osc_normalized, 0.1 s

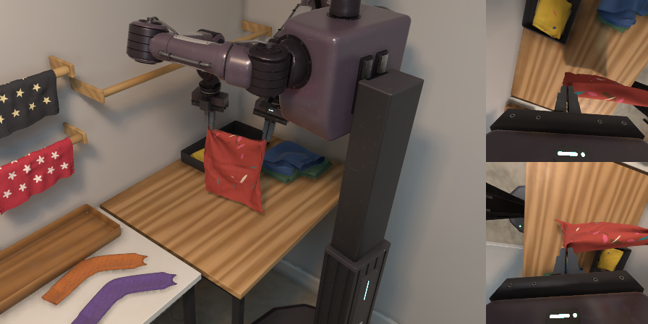R 281 11 1100, 11 10 -99, 87 46 14, 3. L 455 106 1100, 7 -4 -100, -88 -48 -4, 2. Base. Camera -626 895 1822, 63 -55 -54, -64 -77 3

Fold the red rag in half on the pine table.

[0.032, -0.063, 0.002, 0.000, 0.000, 0.000, 0.90, 0.030, -0.058, 0.009, 0.000, 0.000, 0.000, 1.00, 0.000, 0.000, 0.000]
